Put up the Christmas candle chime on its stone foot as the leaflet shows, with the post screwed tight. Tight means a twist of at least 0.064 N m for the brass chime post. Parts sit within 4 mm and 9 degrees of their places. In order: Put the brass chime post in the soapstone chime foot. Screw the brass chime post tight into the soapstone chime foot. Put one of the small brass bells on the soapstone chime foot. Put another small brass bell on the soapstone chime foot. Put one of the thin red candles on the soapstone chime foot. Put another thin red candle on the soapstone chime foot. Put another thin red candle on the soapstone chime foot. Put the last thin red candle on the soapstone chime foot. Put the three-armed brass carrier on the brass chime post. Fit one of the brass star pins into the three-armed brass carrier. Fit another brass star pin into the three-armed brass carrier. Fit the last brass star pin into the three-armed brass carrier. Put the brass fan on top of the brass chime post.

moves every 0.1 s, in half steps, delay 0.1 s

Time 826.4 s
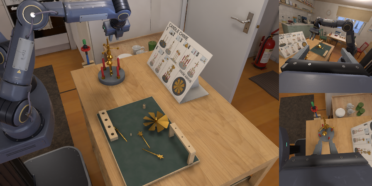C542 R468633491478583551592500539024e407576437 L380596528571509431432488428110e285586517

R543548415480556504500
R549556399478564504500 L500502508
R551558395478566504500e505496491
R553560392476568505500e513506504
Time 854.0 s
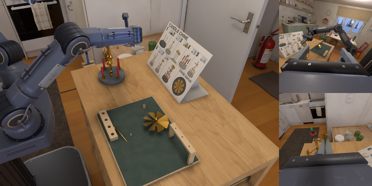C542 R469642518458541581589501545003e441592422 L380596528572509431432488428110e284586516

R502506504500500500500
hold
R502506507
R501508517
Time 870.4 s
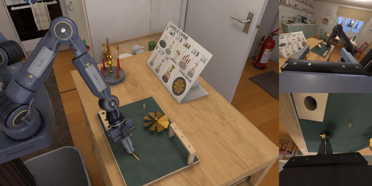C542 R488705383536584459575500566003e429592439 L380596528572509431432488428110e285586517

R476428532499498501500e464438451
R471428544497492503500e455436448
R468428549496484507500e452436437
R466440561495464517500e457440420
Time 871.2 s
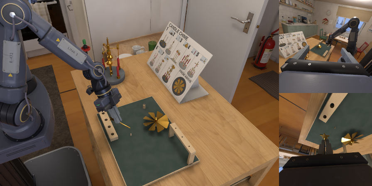C542 R474676405535589471536516592003e400564414 L380596528571509431432488428110e285586517

R461460578491432530500
R459460577493434531500
R461462575494436530500
R458462575494434530500
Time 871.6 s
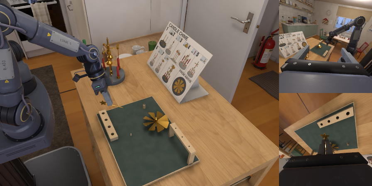C542 R466668419528594480489524597003e399562402 L380596528571509431432488428110e285586517

R458460575491434530500
R459460574491436530500
R458460575493434531500
R459460574493432531500
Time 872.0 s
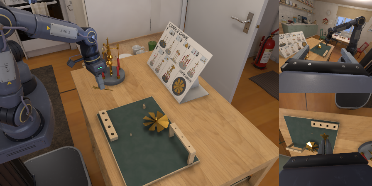C542 R456658434515598485439521577003e400562399 L380596528572509431432488428110e285586517

R461458572491432527500
R466462575488432522500
R474464579486430515500
R485472578483432504500
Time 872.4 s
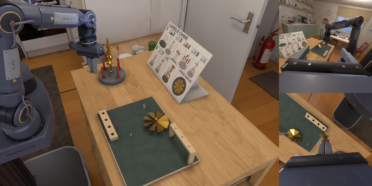C542 R447648450503598483406509534003e403563406 L380596527572509431432488428110e285586517

R495476579481432491500e493504529
R504478582481432482500e486502530
R509482582482434478500
R512482584481434477500
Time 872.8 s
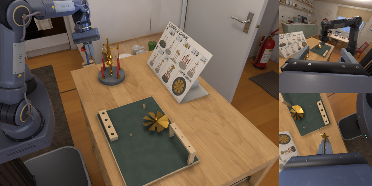C542 R445642467518595474403513481003e401566420 L380596528572509431432488428110e285586517

R512480587482434475500
R511480589483434477500
R510480590482434475500
R510480590482434475500
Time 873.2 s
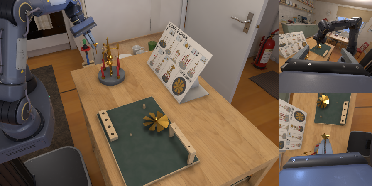C542 R446638485547585478429523434003e397570431 L380596528572509431432488428110e285586516

R507480593482432475500
R507480593482432475500
R504480593483434477500
R504480596483434477500
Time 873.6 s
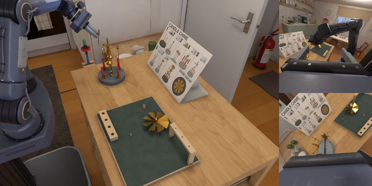C542 R447633504569573497475520405003e394572437 L380596528572509431432488428110e285586516

R501482596482434475500
R502490589482438478500
R502504581485444481500
R501530555492462488500
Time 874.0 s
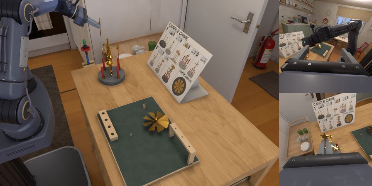C542 R447629523575561524525506403003e394575441 L380596528572509431432488428110e285586517

R500552527497482494500
R502558513499494499500
R502552507
R503530506
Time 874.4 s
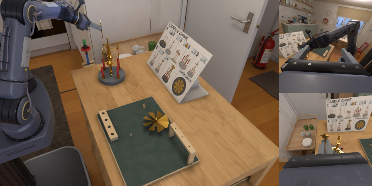C542 R447638530574558535543500410003e394577444 L380596528572509431432488428110e285586517

R503512506
hold
hold
hold
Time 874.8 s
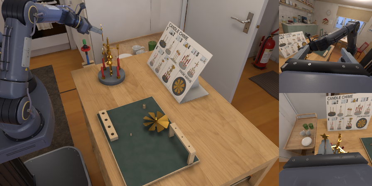C542 R447642530574558535543500410003e394578445 L380596528572509431432488428110e284586516

hold
R503500506
hold
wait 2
R505510507
